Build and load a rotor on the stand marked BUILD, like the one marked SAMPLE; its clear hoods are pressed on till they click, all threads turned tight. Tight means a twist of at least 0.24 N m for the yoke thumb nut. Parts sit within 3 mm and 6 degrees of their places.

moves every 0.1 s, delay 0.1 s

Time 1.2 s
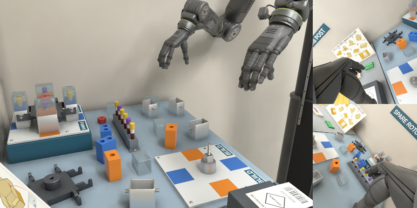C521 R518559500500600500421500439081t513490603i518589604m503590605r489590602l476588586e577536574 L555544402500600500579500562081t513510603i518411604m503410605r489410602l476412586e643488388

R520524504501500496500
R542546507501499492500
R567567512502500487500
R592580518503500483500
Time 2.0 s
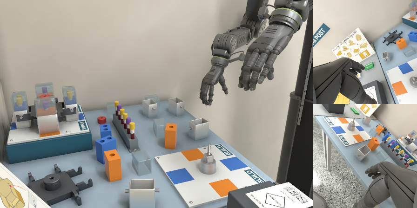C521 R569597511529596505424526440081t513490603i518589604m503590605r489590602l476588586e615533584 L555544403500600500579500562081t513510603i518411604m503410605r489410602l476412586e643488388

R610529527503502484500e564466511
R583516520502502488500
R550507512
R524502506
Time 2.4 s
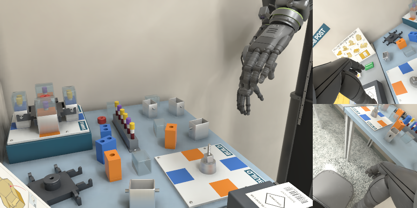C521 R600605518542590506428538443081t513490603i518589604m503590605r489590602l476588586e633523587 L555544403500600500579500562081t513510603i518411604m503410605r489410602l476412586e642488388

hold
R502500501500500499500
R500500501
hold
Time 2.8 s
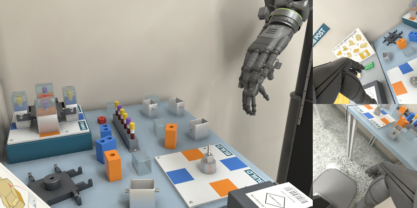C521 R602605519544590506428539443081t513490603i518589604m503590605r489590602l476588586e634522587 L555544402500600500579500562081t513510603i518411604m503410605r489410602l476412586e642488388

hold
B503500495
B509501484
B516502471
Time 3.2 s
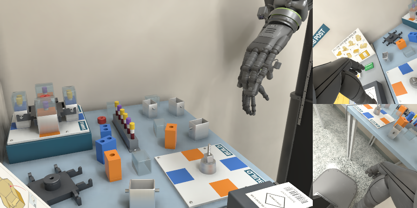C521 R602605519544590505427539444081t513490603i518589604m503590605r489590602l476588586e634523586 L552544404500600500580500560081t513510603i518411604m503410605r489410602l476412586e639488387

B523502459
B529501448
B534501438
B538502431
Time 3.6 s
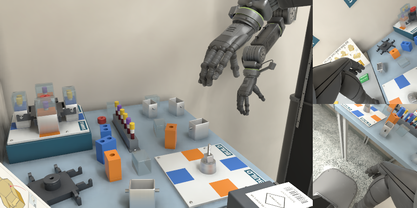C521 R594605517544590499419539456081t513490603i518589604m503590605r489590602l476588586e636523579 L527544411500600500588500547081t513510603i518411604m503410605r489410602l476412586e611488382

B541502427
B542502424
B542501424
B541501425
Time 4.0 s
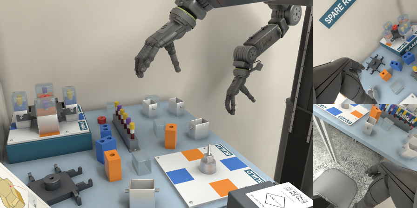C521 R582605517543590489412539475081t513490603i518589604m503590605r489590602l476588586e637523569 L493544429500600500596500526081t513510603i518411604m503410605r489410602l476412586e569488381

B540501429
B536502435
B531502443
B526502453
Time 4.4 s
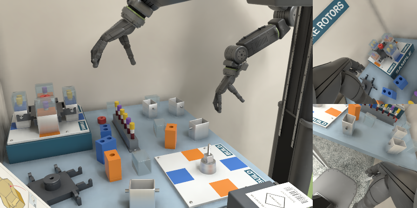C521 R571605520540589481408540493081t513490603i518589604m503590605r489590602l476588586e636522560 L467544451501600500600499507081t513510603i518411604m503410605r489410602l476412586e532488389

B520501464
B513501476
B506501489
hold
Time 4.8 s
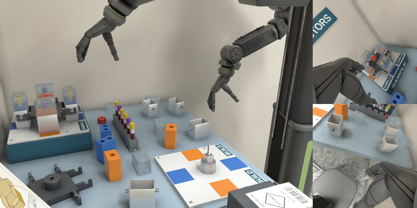C521 R568605522539590478408540500081t513490603i518589604m503590605r489590602l476588586e636522556 L458544461500600500600500499081t513510603i518411604m503410605r489410602l476412586e518487394

hold
hold
hold
hold
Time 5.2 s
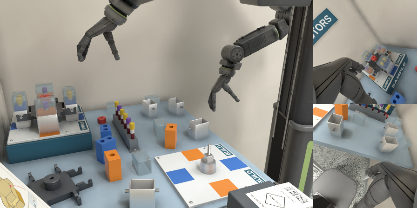C521 R569605522538590478408539500081t513490603i518589604m503590605r489590602l476588586e635522556 L459544461500600500600500499081t513510603i518411604m503410605r489410602l476412586e518488394

hold
Lr500504501
Li501500500m501500500r500524499l501513505
Li502500500r501550481l504539502
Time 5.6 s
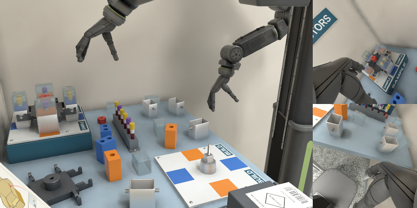C521 R568605522538590478408539500081t513490603i518589604m503590605r489590602l476588586e635522556 L459544461500600500600500499081t513510603i518411604m504410605r489418603l477415587e518488394

Lm502500500r502549459l506553481
Lr502529457l505539461
Lr501507472l502515466
Ll500500481
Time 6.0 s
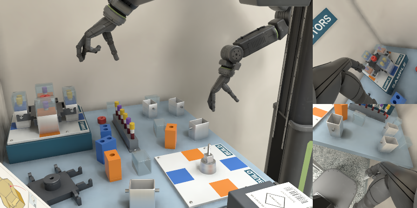C521 R568605522538590478408539500081t513490603i518589604m503590605r489590602l476588586e635523556 L459544461500600500600500499081t513511603i520411604m505410605r491467559l482468556e518488394

Ll500500496
L500501496500499500500t500496501i500507501m500504500l500500497
L496508485500497500500t500490501i500513501m500510500
L490516472500495500500t500489501i500513501m500512500
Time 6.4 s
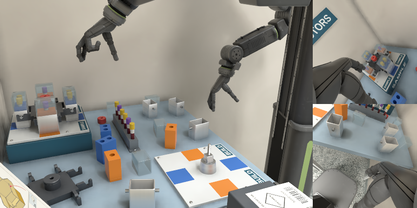C521 R568605522538590478408539500081t513490603i518589604m503590605r489590602l476588586e635522556 L458545459500600500600500500077t513506604i520419605m505415605r491466556l482467551e519488394

L485525459500493500500t500489500i500504500m500511500
L482531450500491500500t500495500i500503500m500505500
L480535445500490500500t500497500i500501500e512509489
L479536443500490501500t500485500i500509500m500507500r500500498l501500499e510509492
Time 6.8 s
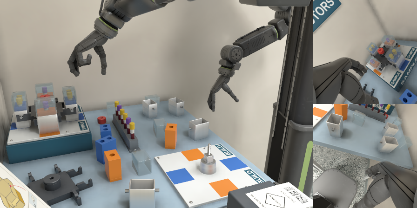C521 R568605522538590478408539500081t513490603i518589604m503590605r489590602l476588586e635523556 L452555444501600500600499509059t513497604i520425606m505425605r491466556l482467550e523491390

L479537443500490501500t500498500i500499500m500501500r501500500l501500500e508509495
L480537443499490501500i500499500r500500501
L480536444499490501500m500498500r500500501
L479536444499490501500t500503500
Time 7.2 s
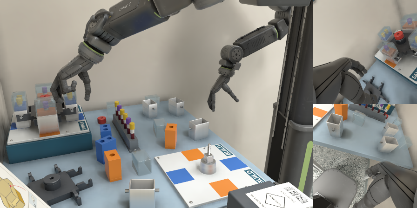C521 R568605522538590478408539500081t513490603i518589604m503590605r489590602l476588586e635522556 L445567425501600500598499521055t513494605i520426606m505426605r492466556l482467550e525494389

L479535444500490501500
L481533448500490501500
L484528456500491501500
L488522466499493501500
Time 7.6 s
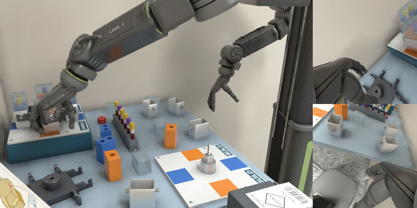C521 R568605522538590478408539500081t513490603i518589604m503590605r489590602l476588586e635522556 L438579408501600501595499531056t513495605i520426606m505426605r492466556l482467550e524500393

L492514477
L495508487
hold
L499501498500499500500
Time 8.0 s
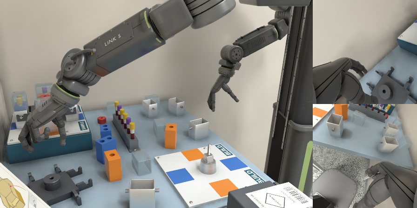C521 R568605522538590478408539500081t513490603i518589604m503590605r489590602l476588586e635522556 L436583401500600500594500535056t513495605i520426606m505426605r492466556l482467550e523502397

hold
hold
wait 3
L502499501
hold
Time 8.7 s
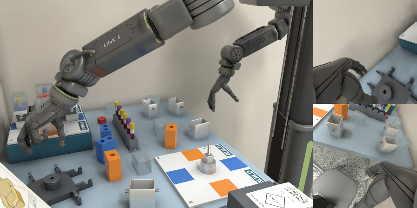C521 R568605522538590478408539500081t513490603i518589604m503590605r489590602l476588586e635522556 L436583401500600500594500535056t513495605i520426606m505426605r492466556l482467550e522502397

L502499501
L502499501
hold
hold
hold
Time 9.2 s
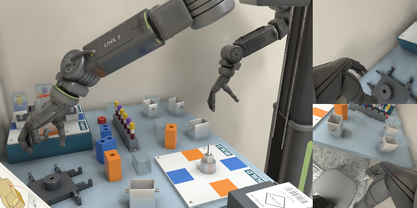C521 R568605522538590478408539500081t513490603i518589604m503590605r489590602l476588586e635522556 L436583401500600500594500535056t513495605i520426606m505426605r492466556l482467550e523502397

R501503501e500504500 L501503501e498501500
R501511501e500511500 L501510501e498508500
R501520500e500520500 L501519501e498518501
R501528500e499526500 L501527500e499526503
R501532500e498529500 L501531500e499530504
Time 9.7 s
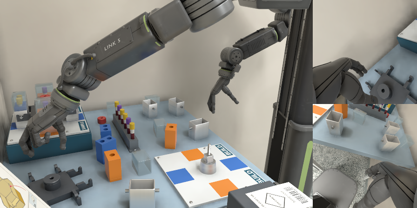C521 R568609522538590478408539500081t513490603i518589604m503590605r489590602l476588586e635528556 L436587401500600500594500535056t513495605i520426606m505426605r492466556l482467550e522507397

R501530501e499528500 L501530501e499529503
R501528501e500528500 L500527501e500528501
R501522501e502526500 L500521501e500525497
R501514500e502519500 L501513501e501518496
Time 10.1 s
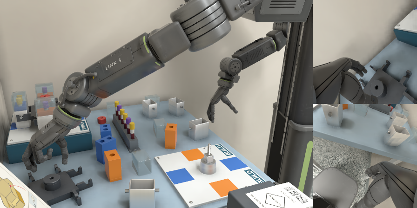C521 R568619522538590478408539500081t513490603i518589604m503590605r489590602l476588586e635537556 L436598401500600500594500535056t513495605i520426606m505426605r492466556l482467550e522516398

hold
R501502500
hold
hold
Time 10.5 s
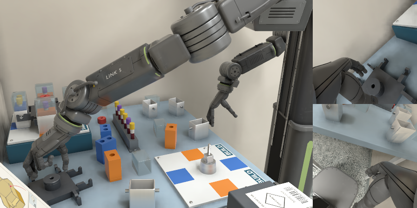C521 R568622522538590478408539500081t513490603i518589604m503590605r489590602l476588586e635539556 L436600401500600500594500535056t513495605i520426606m505426605r492466556l482467550e522519397

hold
hold
Le505510501
Le509517502
Le512523503
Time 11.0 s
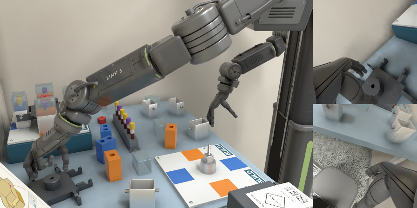C521 R568622522538590478408539500081t513490603i518589604m503590605r489590602l476588586e635539556 L436600402500600500594500535056t513495605i520426606m505426605r492466556l482467550e524521397

L501499500e512524505
Le512524508
Le511524510
Le510524513
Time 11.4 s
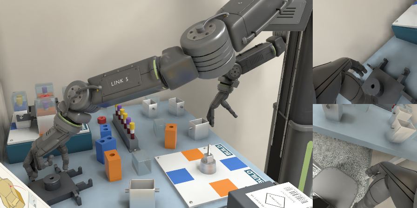C521 R568622522538590478408539500081t513490603i518589604m503590605r489590602l476588586e635539556 L436600402500600500594499535056t513495605i520426606m505426605r492466556l482467550e527529399

Le510523515
Le509522518
Le507521520
Le506520522
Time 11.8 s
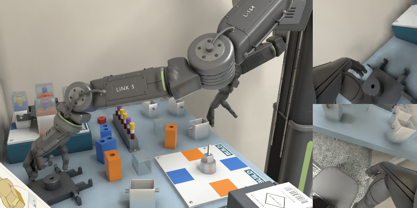C521 R568622522538590478408539500081t513490603i518589604m503590605r489590602l476588586e635539556 L436600402501600500594499535056t513495605i520426606m505426605r492466556l482467550e530536405

Le505518525
Le503517527
Le502513524
L502500499
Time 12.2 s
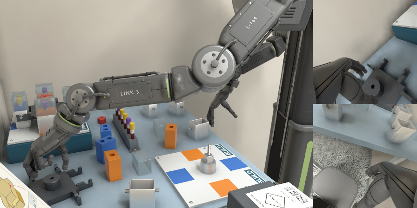C521 R568622522538590478408539500081t513490603i518589604m503590605r489590602l476588586e635540556 L436600402500600501594499535056t513495605i520426606m505426605r492466556l482467550e531542413

hold
hold
hold
hold
L500506501t500499500m500502500
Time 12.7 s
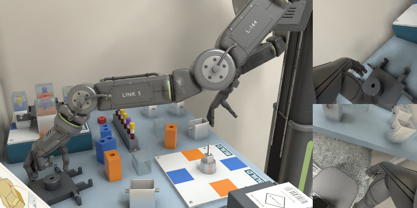C521 R568622522538590478408539500081t513490603i518589604m503590605r489590602l476588586e635539556 L436600401500600500594500535056t513495605i520426606m505426605r492466556l482467550e532542414

L499512502500500501500t500496500i500501500
L499517502t501483499i500507500m500508499r500500498l500500499
L500518502t500499500i500499500m500501500r500500499l500501500
L501515501i500500499r500500501l500500501
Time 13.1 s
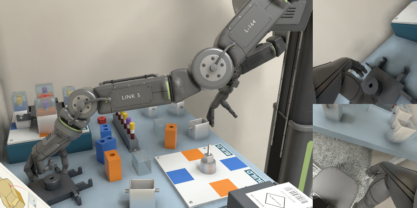C521 R568622522538590478408539500081t513490603i518589604m503590605r489590602l476588586e635539556 L435604402500600500594500535043t513486605i520430606m505431605r492466555l482467550e530541416

L501511500t499508500i500499500r500500501l500500501
Li500501500
hold
hold
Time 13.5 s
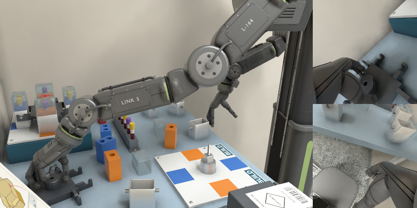C521 R568622522538590478408539500081t513490603i518589604m503590605r489590602l476588586e635539556 L435608402500600500594500535052t512493605i520428606m505429605r492466556l482467551e528541417

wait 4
L501498500
hold
hold
L501499500
hold
hold
Lt500495500i500504500m500505500
hold
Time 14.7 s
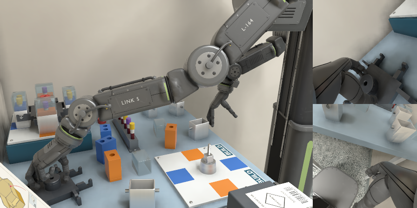C521 R568622522538590478408539500081t513490603i518589604m503590605r489590602l476588586e635539556 L435608402500600500594500535052t512493605i520429606m505429605r492466556l482467551e529541417

Lt500495500i500504500m500505500
Lt500496500i500505500m500505500
Lt500496500i500505500m500505500
Lt500496500i500505500m500505500
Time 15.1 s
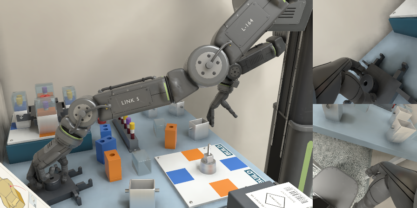C521 R568622522538590478408539500081t513490603i518589604m503590605r489590602l476588586e635539556 L435608402500600500594500535040t512488605i520435606m505436605r492466556l482467551e529541417

Lt500501500i500505500m500505500
Li500506500m500501500
Lt500498500i500501500m500501500
Lt501486498i500504499m500505498r500500499l500500499
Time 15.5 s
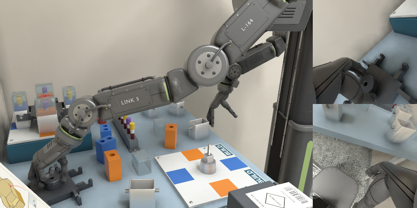C521 R568622522538590478408539500081t513490603i518589604m503590605r489590602l476588586e635539556 L435608402500600500594500535036t512488605i520439606m505439606r492466556l482467550e528541417

Lt502478496i499507498m500509497r500500497l501500498
Lt501482496m500508497
L501497500t501481496i499509498m500509497l501500498
L500494500r500500498l501500498
L501493500r500500498
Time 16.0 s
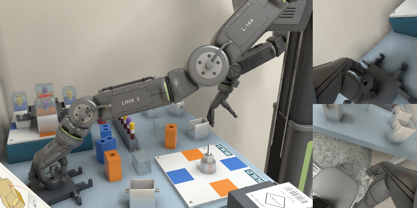C521 R568622522538590478408539500081t513490603i518589604m503590605r489590602l476588586e635540556 L436608402500600500594500535033t513485604i520439605m505439605r492466553l483467548e529541417

Lt502479495i499510498m499510497r500500498l500500498
Lt502476493i498512497m499512496r500500498l500500498
L501496501t503473492i498513496m499513495r500500498l500500498
R501500501 Lr500500498l500500498
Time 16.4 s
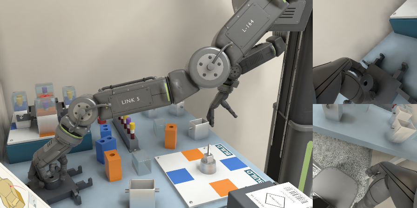C521 R568622522538590478408539500081t513490603i518589604m503590605r489590602l476588586e635539556 L436607402500600500594500535032t513484604i520439605m505439605r492467550l483467546e529541416

Lt502474493r500499498
Ll500499499
R501495501e499495500 L501492501e499494501
R501486501e499487500 L501484501e499486501
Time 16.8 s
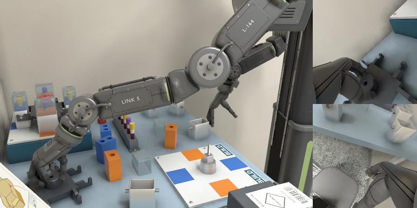C521 R568622522539590478408539500081t513490603i518589604m503590605r489590602l476588586e635539556 L436606402500600500594500535032t513484605i520440605m504440605r492466548l482467544e529541416

R501478501e500479500 L501475501t502474492m501512496r499499499l500499499e499478500
R501474500e500475500 L501470500e500474500
R501476500e499475500 L501472500e499474500
R501483500e499482500 L501480500e499480501
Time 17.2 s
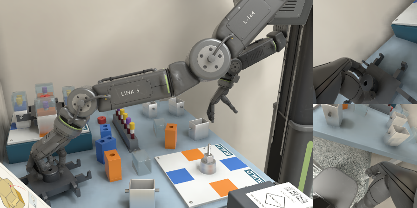C521 R568615522538590478408539500081t513490603i518589604m503590605r489590602l476588586e635532556 L435599402500600500594500535032t513484604i520440605m505439605r491465548l482466543e530534416

Li498513497r500499499l500499500e499489501
L501495501
hold
hold
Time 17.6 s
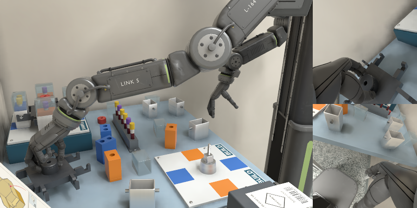C521 R568612522539590478408539500081t513490603i518589604m503590605r489590602l476588586e635529556 L435596402500600500594500535032t513484604i520439605m505439605r491464547l482465543e529531417

L502495501
L508485502499501500500
L517475503499502500500
L534471507500503500500
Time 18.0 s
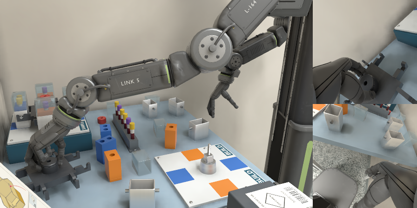C521 R568612522539590478408540500081t513490603i518589604m503590605r489590602l476588586e635529556 L436594402500600500594500535032t513484604i520439605m505439605r491464547l482465543e533534415

L550472510500504500500
L563479513500505500500
L568484515500505500500
L570489515500505499500
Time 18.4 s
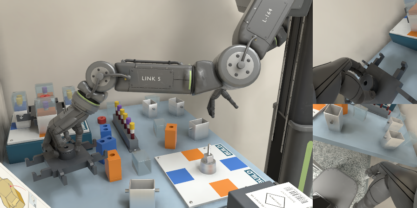C521 R568612522538590478408539500081t513490603i518589604m503590605r489590602l476588586e635529556 L452586405499600499595501531032t513484604i520439605m505439605r491464547l482465543e553543409

L570492516500505499500
L571493516500505499500e566505484
L571493515501504499500
L571493515501504499500
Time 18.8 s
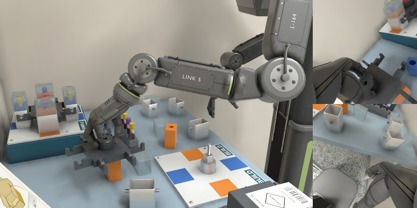C521 R568612522539590478408540500081t513490603i518589604m503590605r489590602l476588586e635529556 L475584410499600499597501526032t513484604i520439605m505439605r491464547l482465543e575546404

L571494515501505499500t501475492
L570494515500505499500
L570494515500505499500
L570494515500504499500
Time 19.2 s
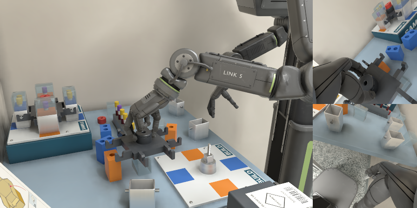C521 R568612522538590478408539500081t513490603i518589604m503590605r489590602l476588586e635529556 L498582414499600500598501520032t512484604i520439605m505439605r491464547l482465543e597543402

L570494515500504499500
L569495515500505499500
L567497515500505499500
L557502512500504499500
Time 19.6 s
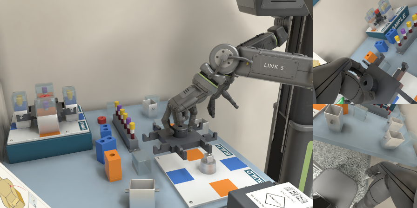C521 R568612522538590478408539500081t513490603i518589604m503590605r489590602l476588586e635529556 L520580419499600499599501515032t512484604i520439605m505439605r491464547l482465543e619533403

L544506510500503500500
L527509506
L514510504
L506507502500501499500
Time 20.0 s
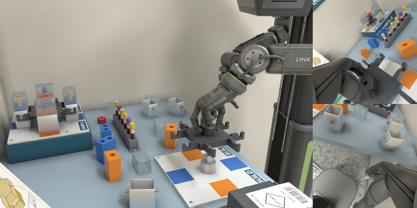C521 R569612522538590478408539500081t513490603i518589604m503590605r489590602l476588586e635529556 L535582422499600499599501512032t512484604i520439605m505439605r491464547l482465543e630526406

hold
hold
hold
hold
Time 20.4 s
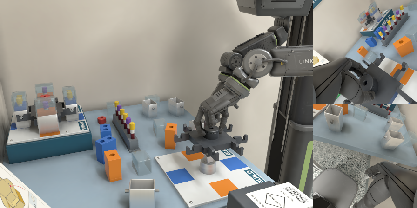C521 R568612522538590478408539500081t513490603i518589604m503590605r489590602l476588586e635529556 L536584422500600500599500511032t512484604i520439605m505439605r491464547l482465543e630526406

hold
L498499500
hold
L498499501
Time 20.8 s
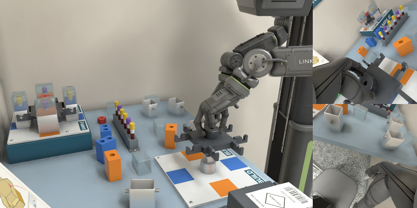C521 R569612522538590478408539500081t513490603i518589604m503590605r489590602l476588586e635529556 L535584422500600500599500511032t512484604i520439605m505439605r491464547l482465543e630526406

hold
L499499501
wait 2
L499500500500499501500
L499502500500498501500
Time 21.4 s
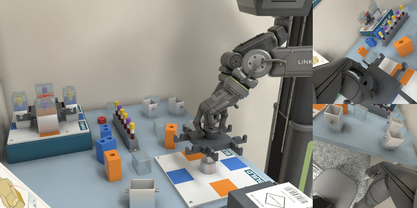C521 R568612522538590478408539500081t513490603i518589604m503590605r489590602l476588586e635529556 L535584422500600500599500511032t512484604i520439605m505439605r491464547l482465543e630527406

L499505500
L500507500
L500511500
L500515501e497503501
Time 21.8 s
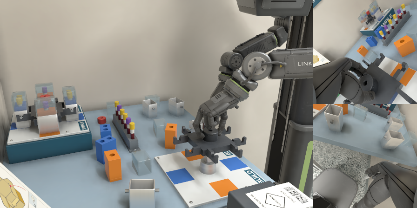C521 R569612522538590478408539500081t513490603i518589604m503590605r489590602l476588586e635529556 L535586422499600500599501513032t512484604i520439605m505439605r491464547l482465543e630527408

L499519501
L500520501
L500521500t503475493m500513495
L500520500
